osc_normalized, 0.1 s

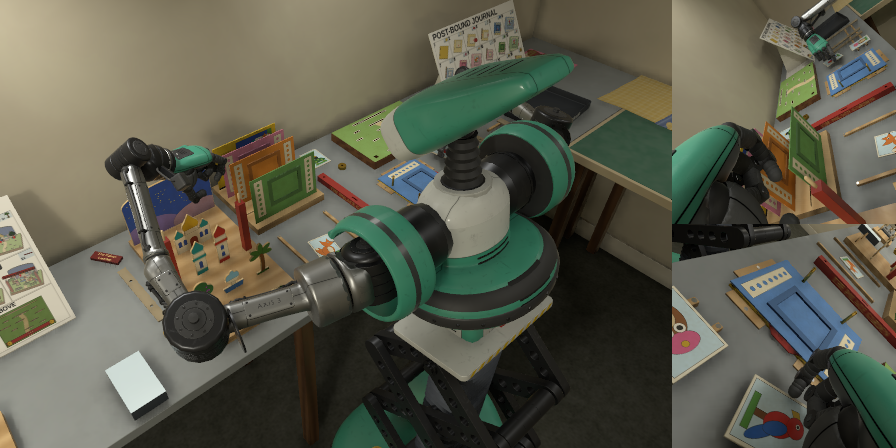R 450 -465 16, -1 0 -100, -25 97 0, 34, tips 15 14 111, 15 80 111, 6 45 64, -10 43 56, -22 41 51. L 477 290 261, 7 -26 -96, -23 94 -26, 17, tips 17 -24 107, 17 -69 108, 6 -43 74, -10 -41 66, -21 -39 60. Base. Camera -374 664 992, 56 -47 -68, -65 -76 0

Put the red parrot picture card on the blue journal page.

[-0.008, 0.008, 0.020, 0.000, 0.000, 0.000, 0.62, 0.000, 0.000, 0.000, 0.000, 0.000, 0.000, 0.000, 0.000, 0.000, 0.000, 0.000, 0.000, 0.000, 0.000, 0.000, 0.000, 0.000, 0.000, 0.000, 0.000, 0.000, 0.64, 0.000, 0.000, 0.000, 0.000, 0.000, 0.000, 0.000, 0.000, 0.000, 0.000, 0.000, 0.000, 0.000, 0.000, 0.000, 0.000, 0.000, 0.000]
